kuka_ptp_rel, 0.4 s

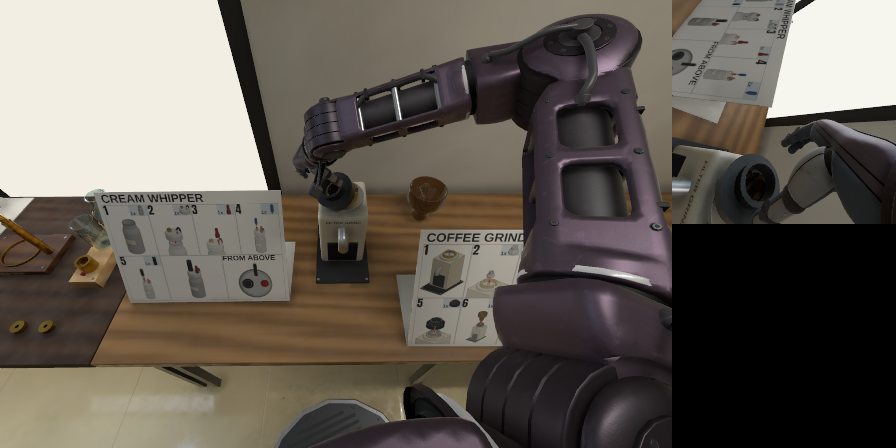R joints 113 42 -123 111 59 -58 37, 541 -166 311, 16 -46 -88, 82 55 -14, 76, tips 13 -5 105, 20 83 105, 6 83 105, -8 34 55, -18 33 50. Torso joints 728. Base. Head -22 51. Camera 122 -30 703, 58 -23 -78, -37 -93 0

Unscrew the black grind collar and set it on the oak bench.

PTP_REL {A1 -3.80, A2 1.07, A3 -1.07, A4 -2.05, A5 -3.91, A6 2.44, A7 -0.20}
GRIP(75.3)
